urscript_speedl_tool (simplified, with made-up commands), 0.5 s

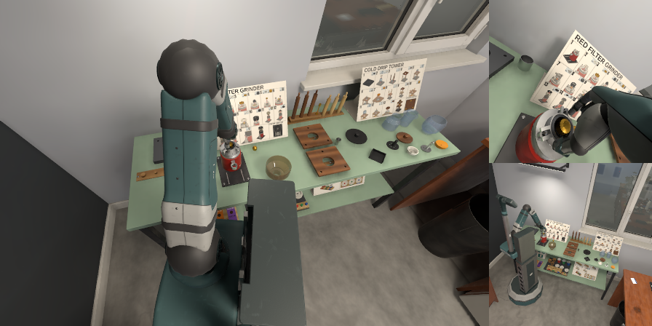R -67 691 608, 0 100 0, 11 0 99, 34, tips 15 12 124, 15 80 125, 7 43 74. Base. Head -86 54. Camera 861, 0 81 58, 100 0 0

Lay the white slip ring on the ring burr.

speedl(in_tool([0.000, -0.015, -0.049, 0.37, 0.01, 0.00]), a=5)
rq_move(163)
set_thumb([0.000, 0.000, 0.000])
set_index([0.000, 0.000, 0.000])
set_middle([0.000, 0.000, 0.000])
set_base([0.000, 0.000, 0.000])
set_head([0.00, 0.00])
